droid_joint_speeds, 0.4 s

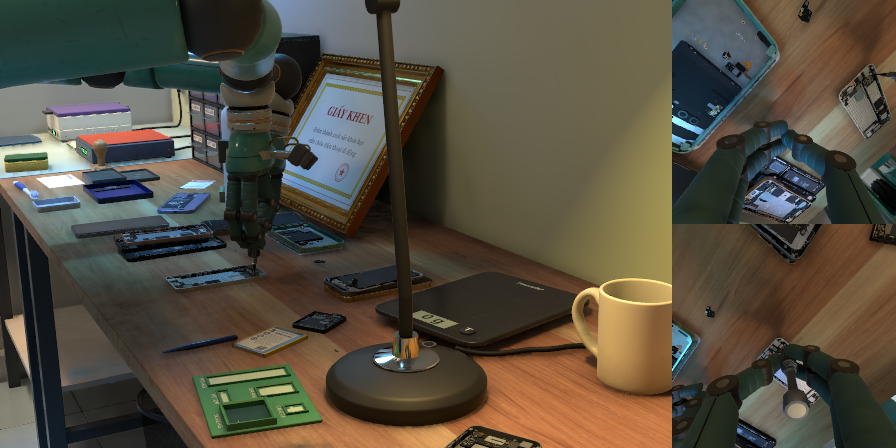R joints 116 54 -90 99 96 -75 -154, 513 -99 64, 0 0 -100, -72 -69 0, 3, tips 0 -9 145, 12 9 146, -12 13 145. L joints 105 33 -73 58 -79 91 -91, 563 42 38, -28 -12 -95, -70 -65 29, 0, tips 0 6 145, 12 -4 146, -12 -3 146. Torso joints 382. Base. Camera 71 -1256 391, 43 87 -25, 89 -45 -2

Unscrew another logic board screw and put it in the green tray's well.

[0.03, 0.01, 0.02, 0.01, 0.03, -0.03, 0.26, 1.00, 0.000, -0.013, 0.010, 0.000, 0.012, 0.007, 0.000, 0.011, 0.008, 0.00, 0.00, 0.00, 0.00, 0.00, 0.00, 0.00, 1.00, 0.000, 0.000, 0.000, 0.000, 0.000, 0.000, 0.000, 0.000, 0.000, 0.000, 0.000, 0.000, 0.000]
